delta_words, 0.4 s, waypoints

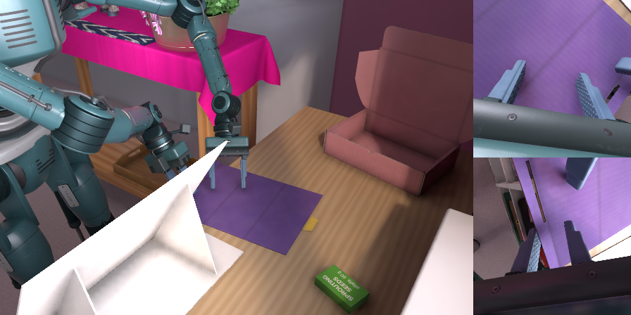R -124 657 877, 44 87 -23, 76 -50 -42, 33. L -20 657 903, 3 78 -62, -100 1 -4, 67. Base. Camera 674, 0 54 84, 100 0 0

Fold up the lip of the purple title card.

R right 15 up 19 near 8 tipaway 1 tipleft 1 close 1 L left 6 down 10 away 4 tipaway 1 cw 1 open 1 B500500500
